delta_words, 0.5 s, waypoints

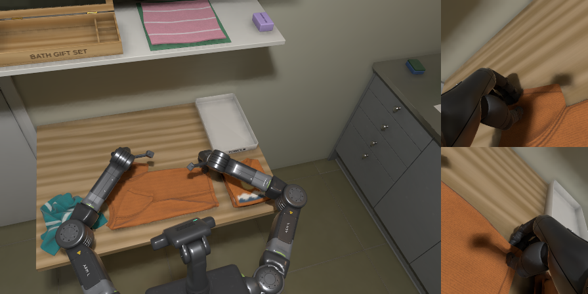R 41 1231 880, -1 100 2, -31 -2 95, 9, tips 16 38 121, 21 61 124, 4 63 124, -13 63 122, -27 64 109. L -278 1230 875, 0 100 2, 31 2 -95, 11, tips 15 -36 123, 21 -61 124, 4 -63 124, -13 -59 122, -28 -61 109. Base. Camera 1244, 7 77 63, 100 -9 0

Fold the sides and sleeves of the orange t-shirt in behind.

R down 4 away 1 tipaway 0 close 4t500501501i500498501m500498500r500495500l500497500 L down 5 tipaway 0 open 11t500507502i500496501m500499501r500493500l500494500 B500500500
